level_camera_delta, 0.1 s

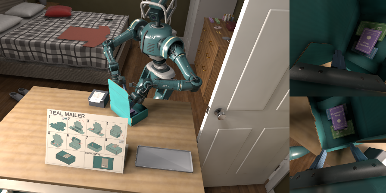R -116 887 1153, 25 93 -27, -75 1 -66, 75. L -46 858 963, -53 81 -26, 53 55 65, 0. Base. Camera 973, 4 61 79, 100 -7 0

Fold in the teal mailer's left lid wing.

R502517503501498503501 L516500507509502495500 B500500500
